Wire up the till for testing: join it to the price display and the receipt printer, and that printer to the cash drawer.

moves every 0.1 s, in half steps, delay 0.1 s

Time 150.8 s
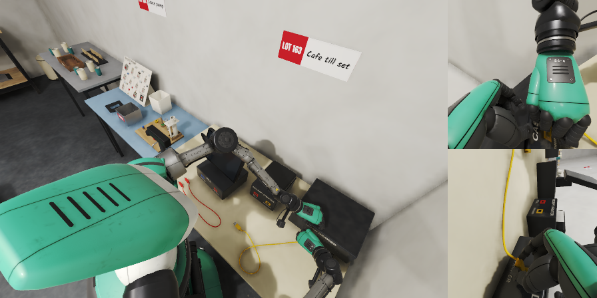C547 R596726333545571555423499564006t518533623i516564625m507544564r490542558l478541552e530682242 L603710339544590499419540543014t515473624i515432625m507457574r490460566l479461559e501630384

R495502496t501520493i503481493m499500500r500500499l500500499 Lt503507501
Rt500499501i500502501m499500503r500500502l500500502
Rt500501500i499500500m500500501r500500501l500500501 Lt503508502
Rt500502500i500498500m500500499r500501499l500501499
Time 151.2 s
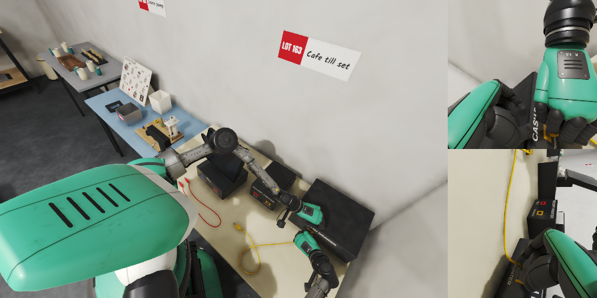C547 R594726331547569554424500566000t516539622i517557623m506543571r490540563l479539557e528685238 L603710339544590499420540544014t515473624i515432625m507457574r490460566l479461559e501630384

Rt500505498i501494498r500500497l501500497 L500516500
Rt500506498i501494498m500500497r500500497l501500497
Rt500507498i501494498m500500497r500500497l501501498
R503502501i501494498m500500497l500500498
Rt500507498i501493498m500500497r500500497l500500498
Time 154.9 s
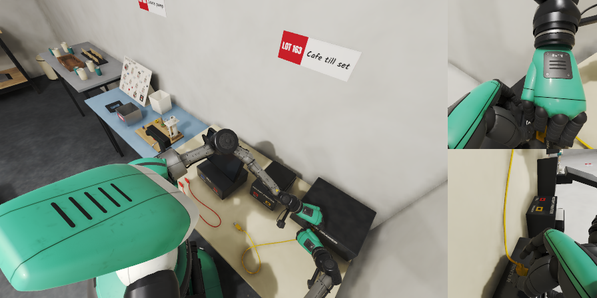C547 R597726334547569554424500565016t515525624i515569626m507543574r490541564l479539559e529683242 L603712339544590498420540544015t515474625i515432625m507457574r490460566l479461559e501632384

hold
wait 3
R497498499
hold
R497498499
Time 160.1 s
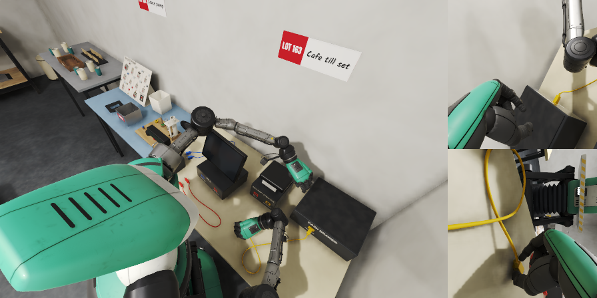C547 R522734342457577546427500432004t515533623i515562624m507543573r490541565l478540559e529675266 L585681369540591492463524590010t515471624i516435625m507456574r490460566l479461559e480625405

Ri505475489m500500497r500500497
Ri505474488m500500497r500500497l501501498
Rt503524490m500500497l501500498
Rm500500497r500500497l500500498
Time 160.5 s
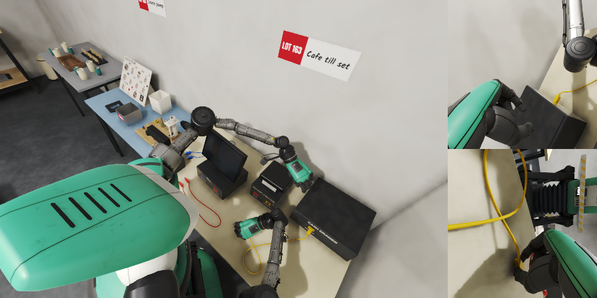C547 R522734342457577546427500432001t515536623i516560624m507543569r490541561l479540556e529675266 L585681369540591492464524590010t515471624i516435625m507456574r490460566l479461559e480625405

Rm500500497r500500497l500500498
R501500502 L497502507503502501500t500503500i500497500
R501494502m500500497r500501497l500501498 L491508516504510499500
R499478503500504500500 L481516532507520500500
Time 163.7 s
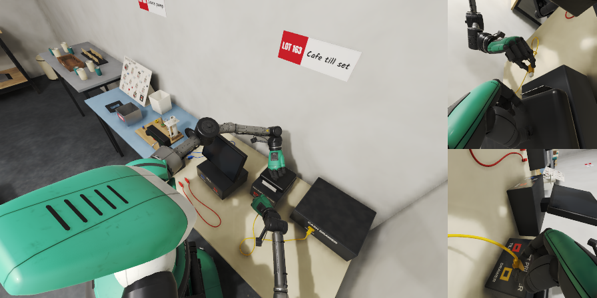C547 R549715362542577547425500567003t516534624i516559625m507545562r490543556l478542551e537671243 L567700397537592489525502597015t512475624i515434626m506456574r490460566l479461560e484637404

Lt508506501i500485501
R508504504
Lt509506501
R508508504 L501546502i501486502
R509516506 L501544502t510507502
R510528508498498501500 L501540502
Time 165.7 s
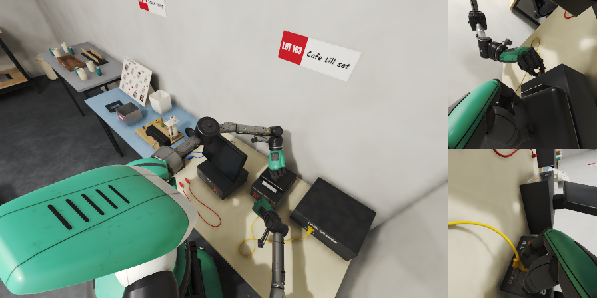C547 R552726364541578547424500565002t515534623i516559625m507545562r490543556l478542551e534676247 L567700397537593490525500597016t515474624i515431626m506456574r490460566l479461560e483637404

hold
Li500491502
R505504504501500502500t501513496i502487496 L498538501i500492501
R506504505502500503500t501514496 L496538498t511508502
R508504509i502486495 L495538496t511507502
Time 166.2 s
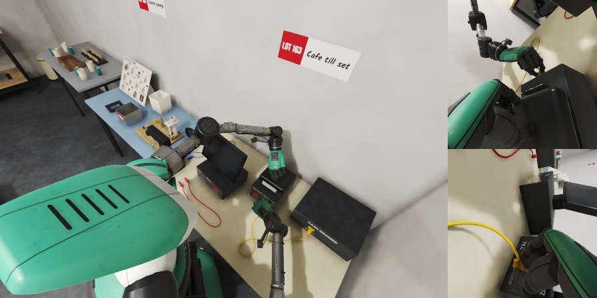C547 R552726363541578547424500565002t515534623i516559625m507545562r490543556l478542551e534676246 L567700397537593490525500597016t515475624i515431626m506456574r490460566l479461560e483636404

R510502510499500503500 L493536497i500492501
R510504510499500503500 L496538501t512504501i501495501
R511504509
Lt512502501i500496501
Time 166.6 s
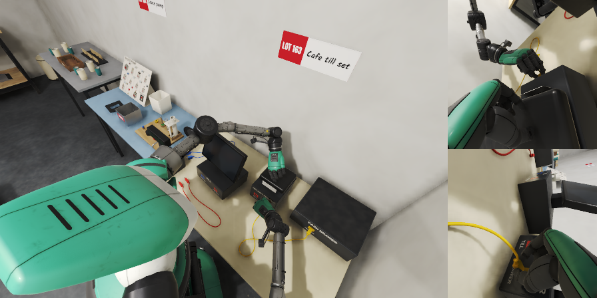C547 R553726365539579548424498565002t515535624i516559625m507545562r490543556l478542551e533676248 L567700396537593491525499597020t514478625i515429626m506456574r490460566l479461560e482636405

R506502505t502516494i503484494 Lt512501501i500497501
Rt502520492i503481492 Lt512500500
Rt502523490i504478490 Lt512499500i501498500
Rt502526489i505474488
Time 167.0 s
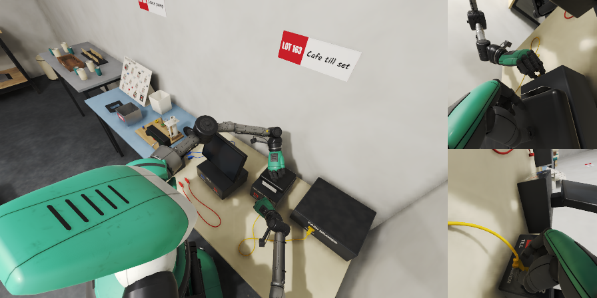C547 R553726365539579548424498565002t516535623i516559625m507545562r490543556l478542551e533676248 L567700396537592491525499597020t514478625i514429626m506456574r490460566l479461560e482636405

Rt503529487i506471486 Lt512498500i501499500
Rt502525489i503474488 Lt512497499i501500500
Rt503528487i505471486 Li501501500
Rt503531484i506468483 Lt512496499
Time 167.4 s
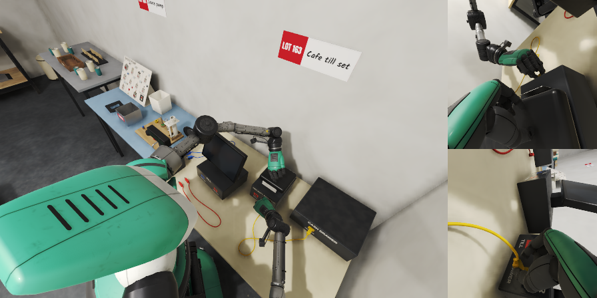C547 R553726365539579548424498565001t516536623i516559625m507545562r490543556l478542551e533676248 L567700396537592491525499597020t514478625i514429626m506456574r490460566l479461560e482636405

L497536502t512495500i501502501
R502504503 Lt512494500i502502500
R500504500t503527487i505471485 Lt512493500i502503500
R497504499i505471486 Lt512492499
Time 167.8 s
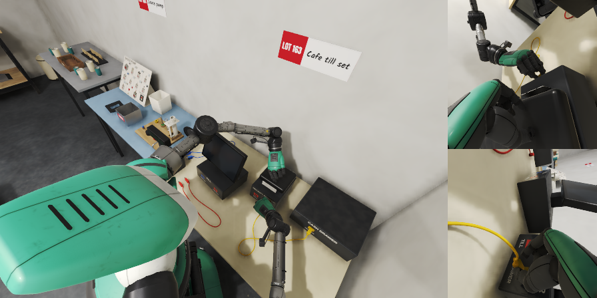C547 R553726365539579548424498565001t516536623i517559625m507545562r490543556l478542551e533676248 L567700396537593491525500597021t515479625i514429626m506456574r490460566l479461560e482636405

R496504498t501519493i503478491 Lt512491499i502504500
Rt500512496i502485495m500501499 Li502505500
R503504501m500501500 Lt511490499
Rt501513495 Li502507499
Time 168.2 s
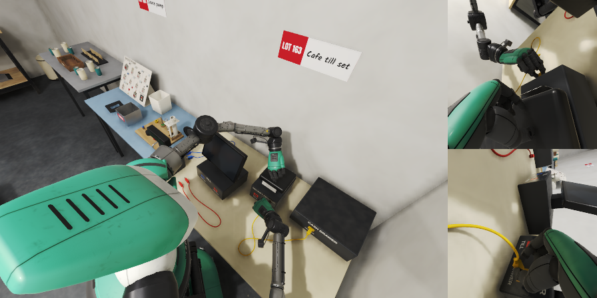C547 R552726364539579548424498565002t515535623i516560625m507545562r490543556l478542551e533676247 L567700396537593491525500597020t515478625i515429626m506456574r490460566l479461560e482636405

Lt511489498
Li502508498
R502504503502500503500 L497538499t511488498i502508499
R502504503503500505500 L495536496i501508499
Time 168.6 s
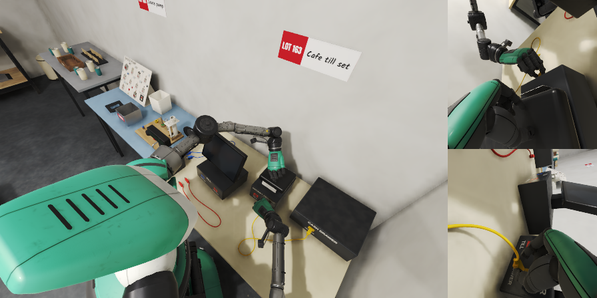C547 R552726364539579548424498565002t515535623i516559625m507546562r490543556l478542551e533676247 L566700396537593491525499597019t515477625i515430626m506456574r490460566l479461560e482636405

R506506505 L492536496t510488498
R510504508501500502500 L492536496
R511502512t502516495i503484494 Lt510487497
R514502513t502519493i504481492 Li501502499
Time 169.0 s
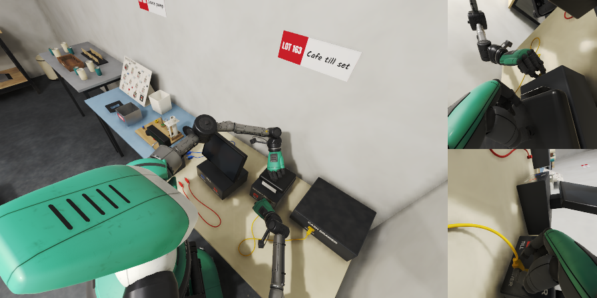C547 R552727364537579549424495565002t516535623i516559625m507546562r490543556l478542551e533678247 L566700396537592491525499597016t514476625i515434625m506456574r490460566l479461560e481635406

Rt501523491i504478490 Lt510487497i501501500
Rt501526489i504475488 Li501499500
Rt501530486i502472485 Li501498501
Rt502533484i504470483 Li501497501
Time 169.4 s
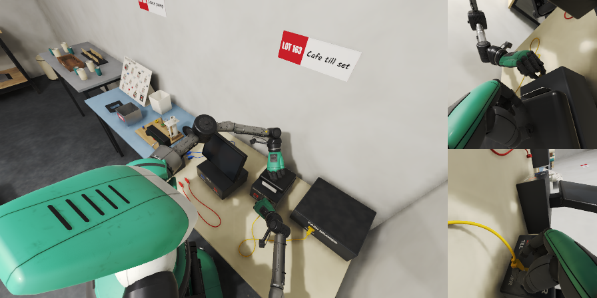C547 R553727365537579549424495565002t518534623i519558625m507546562r490543556l478542551e533678248 L566700395537593492525499597011t515473624i515437624m506456574r490460566l479461560e481635406

Ri506470484 Li500496501
L494534499t509493499i500495501
R506500505499500498500 Lt509494500i500494502
R503500505498500497500 L495536496t509495500i500494502
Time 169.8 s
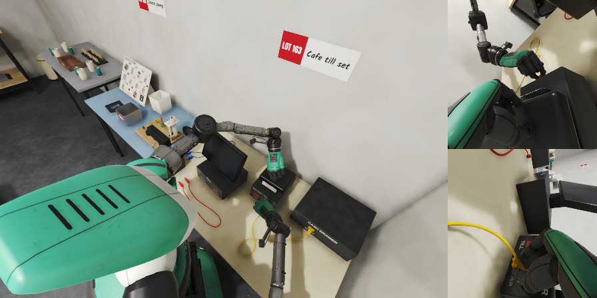C547 R552727365537579549424495565002t517535624i516558624m507546562r490543556l478542551e533678248 L566700396537593491525499597009t515470623i516437624m506456574r490460566l479461560e481635406

R505500507 L494536495t509496500i500493502
R508500509499500498500 L494538495t509497500
R514500513 Lt509497500i500491502
R517500517 Lt509497500
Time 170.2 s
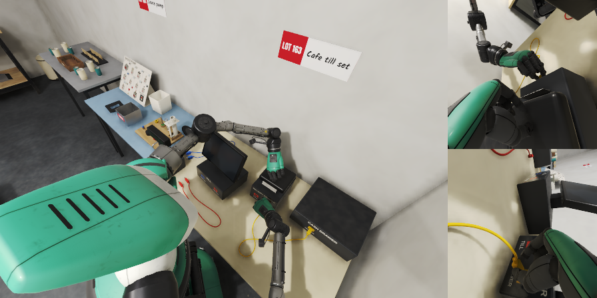C547 R552727365538579549424497565002t517535624i516558624m507546562r490543556l478542551e533677248 L565700395537592491525499597010t515471624i515436625m506456574r490460566l479461560e480635406

R521500520 Lt509497499i500490502
R524500520t498532484 Lt509497499i500489502
R517504515
Li499488502
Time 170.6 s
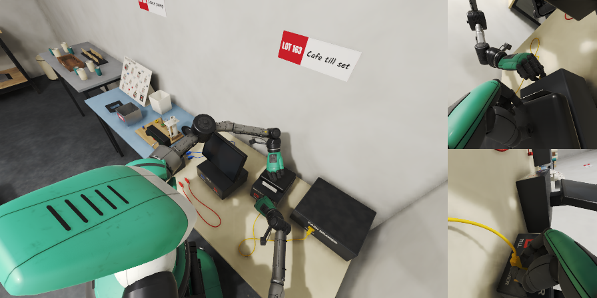C547 R554726367538579548424497565001t521535623i516558624m507546562r490543556l478542551e533677251 L565700395537592491525499597012t514473624i515436625m506456574r490460566l479461560e480635406

L496538498i499487502
R505502504 Lt510498500i500487502
Lt510498500
Lt510499500i500486502
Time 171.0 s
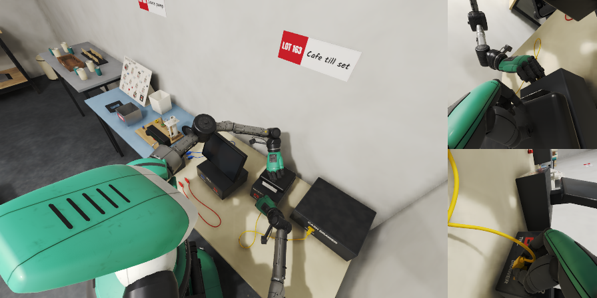C547 R555726368538579549424497565001t516535623i516559625m507546562r490543556l478542551e533677252 L565700395537592490525500597012t514472624i515435625m506456574r490460566l479461560e480635406

Rt506533484i507467482
Lt509500500i500485502
hold
Lt509501501i500485502
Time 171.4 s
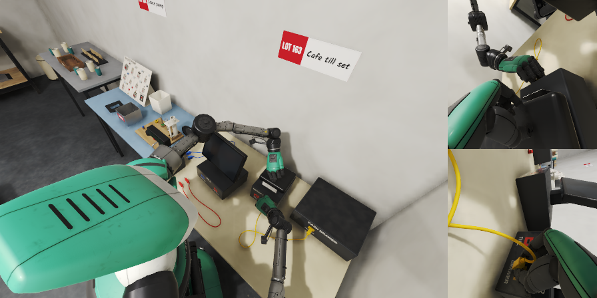C547 R555726368538579549424497565001t515535623i516558625m507546562r490543556l478542551e533677252 L565700395537592490525500597012t514472624i515434625m506456574r490460566l479461560e480635406

Li500484502
Lt509502501
hold
Lt509503501i500485502
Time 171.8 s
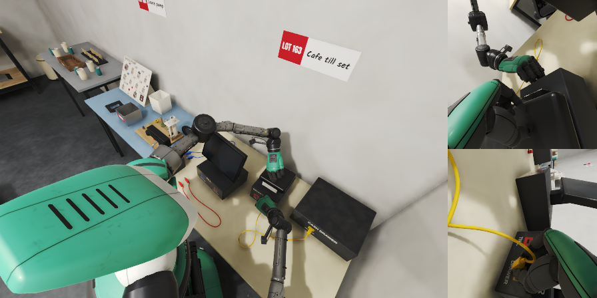C547 R555726368538579549424497565002t515535623i516558625m507546562r490543556l478542551e533677252 L565700395537592490525500597012t514471624i515433625m506456574r490460566l479461560e480635406

Lt509504501
hold
Lt509505501i500485502
hold
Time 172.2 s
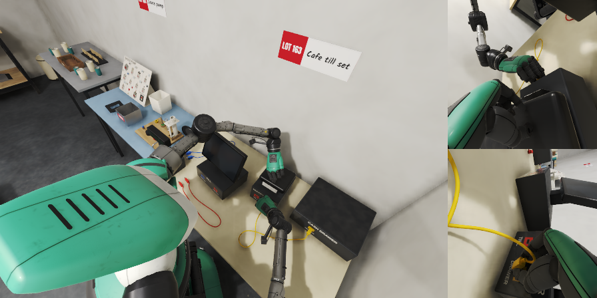C547 R555726368538579549424497565002t515535623i516558625m507546562r490543556l478542551e533677252 L565700395537592490525500597012t514471624i515432625m506456574r490460566l479461560e480635406

Lt509506502
hold
Lt509507502
hold
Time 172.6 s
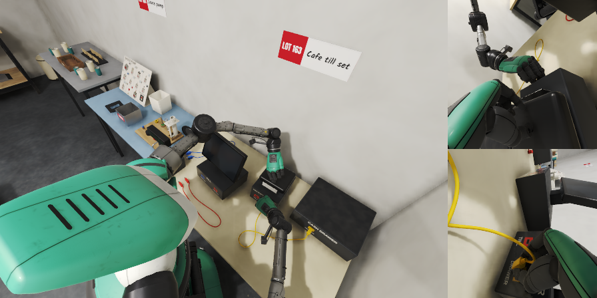C547 R555726368538579549424497565002t515535623i516558625m507546562r490543556l478542551e533677252 L565700394537592490525501597014t514472624i515430626m506456574r490460566l479461560e480635406

Lt509507501
Li501489501
Lt509508501i501490501
hold
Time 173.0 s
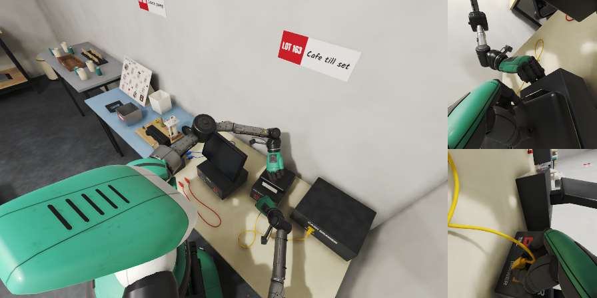C547 R555726368538579549424497565002t516535623i516558625m507546562r490543556l478542551e533677252 L565700394537592490525501597015t515473624i515430626m506456574r490460566l479461560e480635406

Lt509508501i501490501
Li501491501
hold
Lt508508502i501491501
Li501492501
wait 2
Lt508508502i501493501
Li501494501
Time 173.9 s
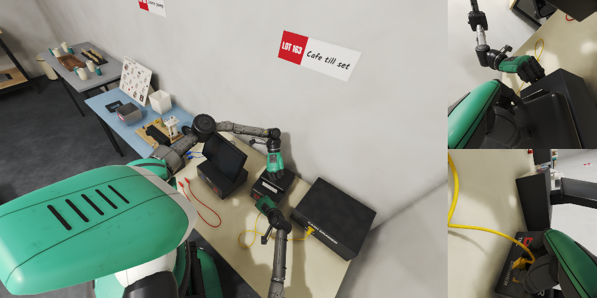C547 R555726368538579549424497565002t516535623i516558625m507546562r490543556l478542551e533677252 L565700394537593490525500597015t515474624i515430626m506456574r490460566l479461560e480635406

Lt508509502
hold
Li501495501
Li501496501
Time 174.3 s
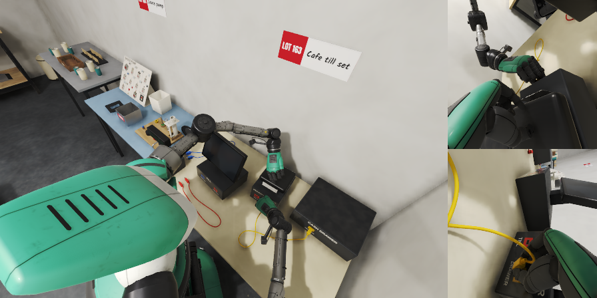C547 R555726368538578549424497565002t516535623i516558625m507546562r490543556l478542551e533677252 L565700394537593491525500597016t514474624i515430626m506456574r490460566l479461560e480635406

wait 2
Li502496501
Lt508508501i502497501
hold
Li501497501
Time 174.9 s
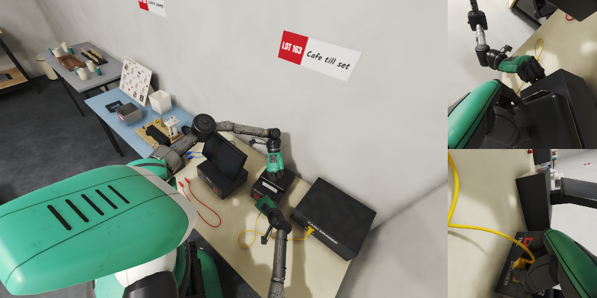C547 R555726368538578549424497565002t516535623i516558625m507546562r490543556l478542551e533677252 L565700394537593491525500597017t515475625i515431626m506456574r490460566l479461560e480635406

Lt507507501
Rt504532485i507468484 Lt507506501i501497501
Rt503525490i505475489
Rt501517495i503483494m499500499r500501499
Rt502519493i504480492m499500500 Lt507505501
Rt502520493
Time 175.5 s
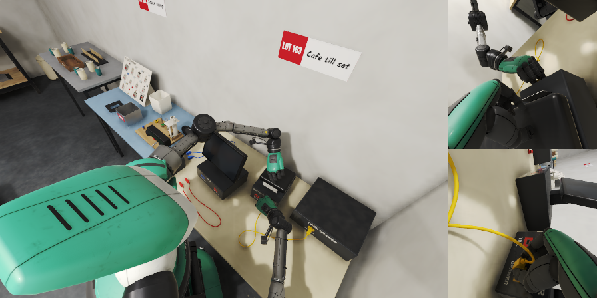C547 R555726368538578549424497565002t515535624i516559625m507546562r490543555l478542551e533677252 L565700394537593490525500597017t514476624i515432626m506456574r490460566l479461560e480635406

Rt502517495i502483494 Lt507504502
Rt502516495r500499500
Lt507503502
Lt507503501
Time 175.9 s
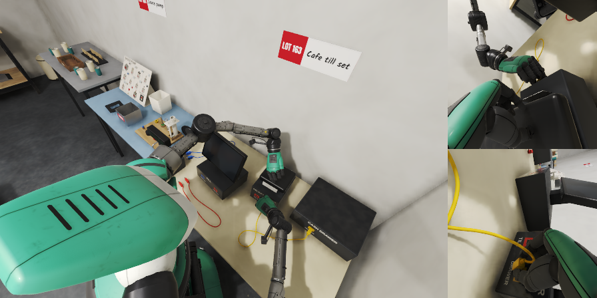C547 R555726368538578549424497565002t515535624i518559626m506546562r490544555l478542550e533677252 L565700394537593491525500597017t514476625i515431626m506456574r490460566l479461560e480635406

R504504502t502515495i501484494 Li501498500
R498502497i501485494 Li501499500
R489502488t502514496e507494478
R481504479i502486495 Lt507502500i501500500
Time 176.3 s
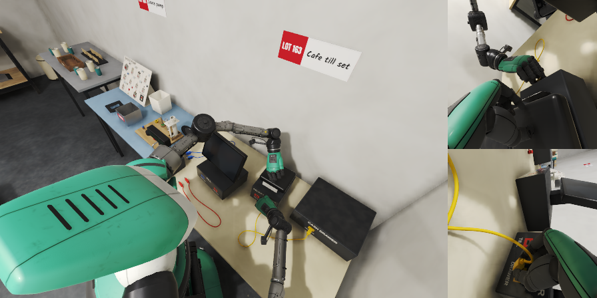C547 R555726367539578549424497565003t515535624i516559626m506546562r490543555l478542550e533677251 L565700394537593491525500597017t514475625i515430626m506456574r490460566l479461560e480635406

R474504469
R465508463t502515495 Li501501500
R464512462 Li501501501
R465514463 Lt508500501
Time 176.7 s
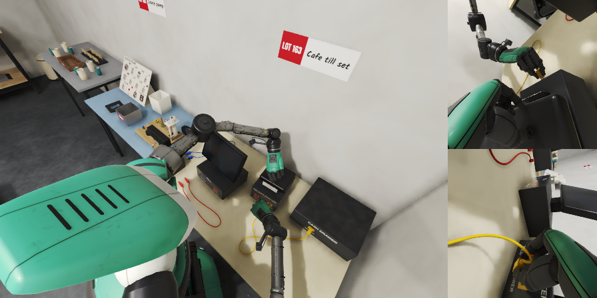C547 R548727360539578549424497565003t514534625i516559625m506546562r490543555l478542550e534676242 L565700394537593491525500597018t513476624i515430625m506456574r490460566l479461560e480635406

R472516471 Li501502501
R484522484
R494526495 Lt508499500
R501528502 Lt508498500
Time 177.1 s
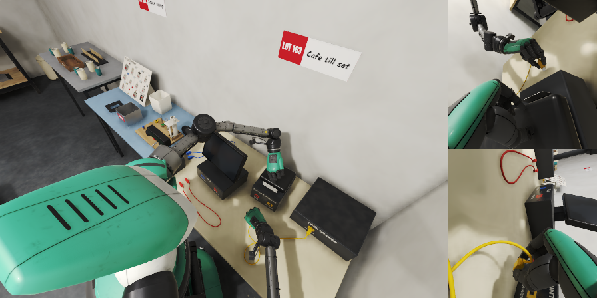C547 R542730353539578549424497565003t515534624i516559626m506546562r490543555l478542550e533678234 L565700394537593490525500597017t513476625i515431626m506456574r490460566l479461560e480635406

R505526504
R505518504 Li502502500
R504514502t501508498i501492498 Lt509497500
Rt500501500i500499500
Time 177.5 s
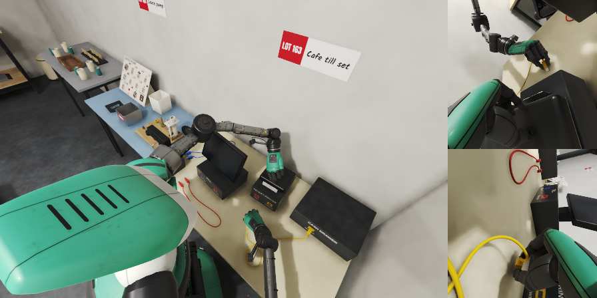C547 R541734353539578549424497565003t514534624i516559626m506546562r490543555l478542550e532680234 L565700394537593490525501597017t513476625i515431626m506456574r490460566l479461560e480635406

Rt500499500i500501500 Lt509496500
Rt500498500i500501500 Li502503500
Rt500498500i500502500 Lt509495500
Rt501498500i500502500
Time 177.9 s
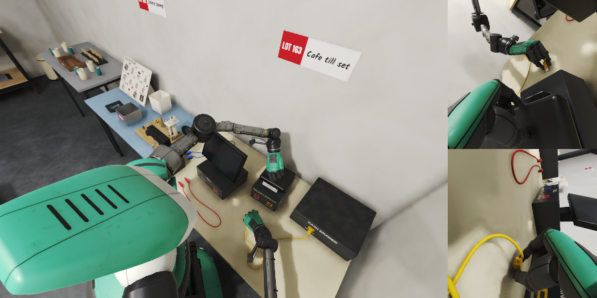C547 R541735353539578549424497565006t514533625i515561626m506546562r490543555l478542550e531680234 L565700394537593490525501597017t514476625i515431626m506456574r490460566l479461560e480635406

Rt501495499i500506499m500498503r500500503l500499501 Lt509495499i502504499
Ri500504499m500499504r500499504l501498505 Lt509494499
Rt500497500m500499507r500498507l500498504
Ri499501500m500500504r500499504l501499506
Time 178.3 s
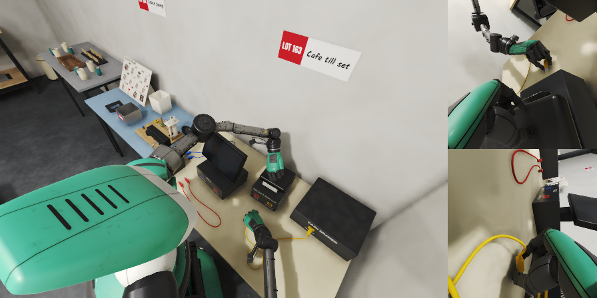C547 R541735353539579548424497565010t515529624i516565625m506544564r490543557l478541551e531680235 L565700394537593490525500597017t514476625i515431626m506456574r490460566l479461560e480635406

Rm500498505 Lt509494499
Rm500499504r500500502l501500504 Lt509493499i502506499
Rm500499504l500500502
Rr500500502
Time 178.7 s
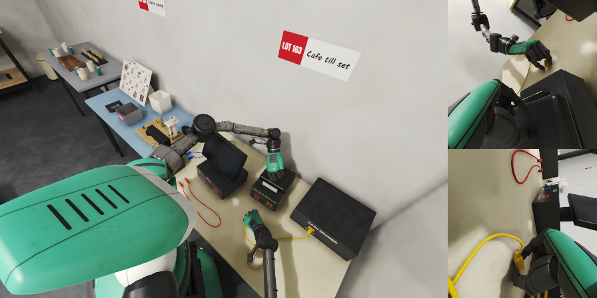C547 R541735353539579548424497565012t515527625i515567625m506542570r490541562l479539558e531680235 L565700394537593490525500597017t514476624i515430625m506456574r490460566l479461560e480635406

Rm500501502r500500502l500500501 Li501507500
Lt509492500i501508500
hold
R505500504m500501501r500499501 L499536506t509492499i502508499
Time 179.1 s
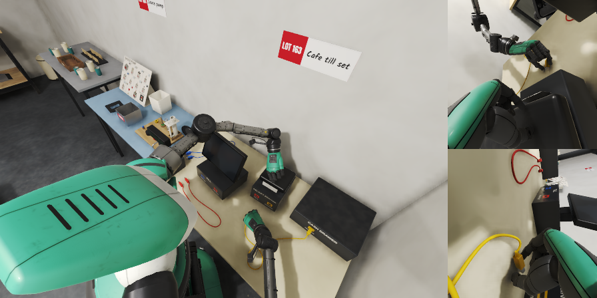C547 R541735353539578548424497565012t515527625i515567625m506543573r490541565l478539559e531680235 L565700394537593490525500597017t514475624i515431626m506456574r490460566l479461560e480635406

R505494504 L501532504
R504480502e509484496 L501520504i502509499
R500464500 L499500503
R495450496 L499478503t508494499
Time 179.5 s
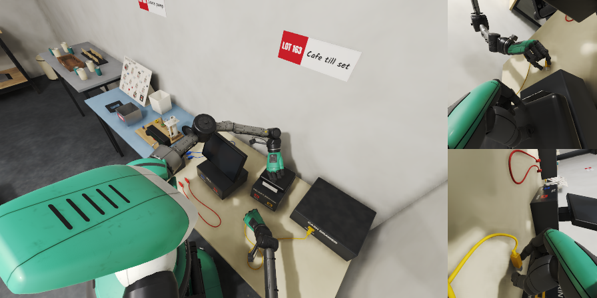C547 R542733353539579548424497565013t515527625i515567625m506544574r490540566l478539560e532679234 L565700394536593490525500597013t515473624i515433626m506456574r490460566l479461560e480635406

R490440490 L500450500t505498500i500499500
R488442486 L499430498t496504501i499494500
R490456490 L498430497t494506501
R494474495 L499442498t494506500i499495500
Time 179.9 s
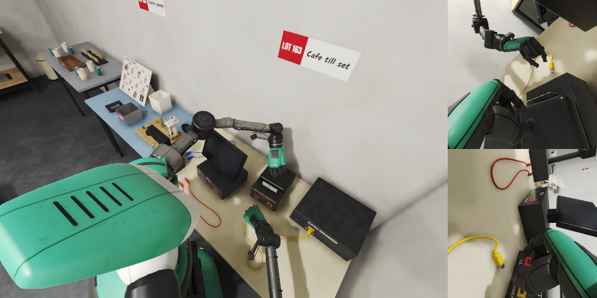C547 R540721351539579548424497565013t515527625i515567625m506544574r490540566l478539560e535674231 L565691395535593490525501597007t522468624i516437625m506456574r490460566l479461560e479631406

R499488498500500500500 L501458502
L501476502t498502500
R500502500 L500490500
hold
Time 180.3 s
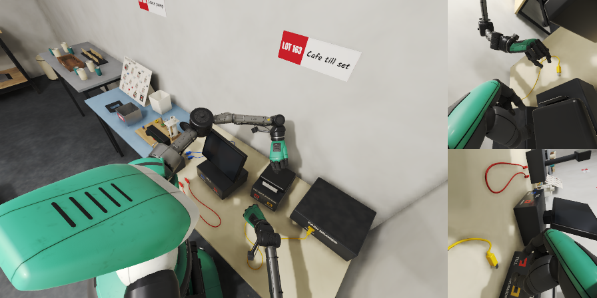C547 R540717350539579548424497565013t515527625i515567625m506544574r490540566l478539560e535673230 L565681395535593491525501597015t516474624i515432625m506456574r490460566l479461560e478628406

hold
hold
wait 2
R496498498
hold
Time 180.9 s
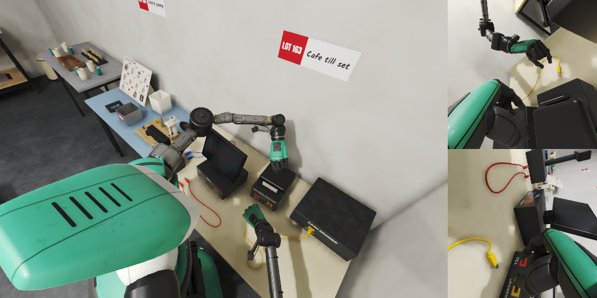C547 R540718350539579548424497565013t515527625i515567625m506544574r490540566l478539560e535673230 L565681395535593490525501597016t515475624i515432625m506456574r490460566l479461560e478627406

hold
R499500498
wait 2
R494488502506498505500t500498500i500501500 L493502493500508500500t500496500i500502500
R487472506512496511500 L486506483499518498500t501485497i501513497m500500498r500500498l500500498
